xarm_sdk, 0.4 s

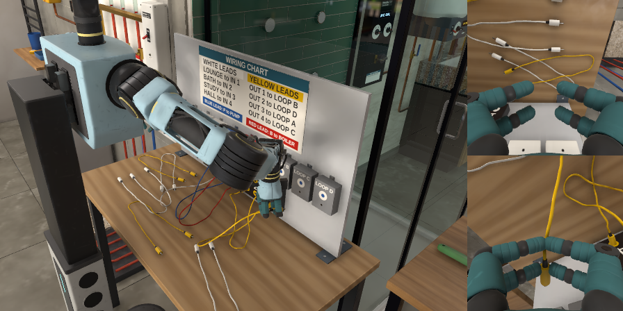R 374 -348 175, 3 -2 -100, 52 86 0, 0, tips 19 -5 108, 19 6 108, -19 11 107, -19 -11 107. L 353 337 203, 3 0 -100, 0 100 0, 24, tips 19 20 109, 19 -20 109, -19 -20 109, -19 20 109. Base. Camera -283 -987 884, 55 68 -49, 78 -63 1
right.set_servo_cartesian([373.6, -348.1, 174.8, -179.9, 1.9, 148.9])
right.set_gripper_position(0)
right.move_thumb(18.6, -5.1, 108.1)
right.move_index(18.6, 5.9, 108.3)
right.move_middle(-18.6, 11.2, 107.1)
right.move_ring(-18.6, -11.5, 106.9)
left.set_servo_cartesian([352.8, 337.0, 203.0, -179.9, 2.0, -180.0])
left.set_gripper_position(185)
left.move_thumb(18.6, 20.3, 109.2)
left.move_index(18.6, -20.2, 109.0)
left.move_middle(-18.6, -20.1, 109.0)
left.move_ring(-18.6, 20.1, 108.9)
base.move(0.0, 0.0, 0.0)

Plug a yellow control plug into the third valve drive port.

right.set_servo_cartesian([433.7, -344.3, 183.2, -180.3, 1.0, 179.4])
right.set_gripper_position(2)
right.move_thumb(18.6, 7.3, 97.0)
right.move_index(18.6, -12.8, 90.0)
right.move_middle(-18.6, -6.5, 91.9)
right.move_ring(-18.6, 5.0, 92.6)
left.set_servo_cartesian([352.9, 336.8, 202.9, -179.8, 2.0, -180.0])
left.move_thumb(18.6, 20.9, 109.3)
left.move_index(18.6, -20.9, 109.1)
left.move_middle(-18.6, -20.6, 109.1)
left.move_ring(-18.6, 20.7, 109.0)
base.move(-0.1, 0.0, 0.0)
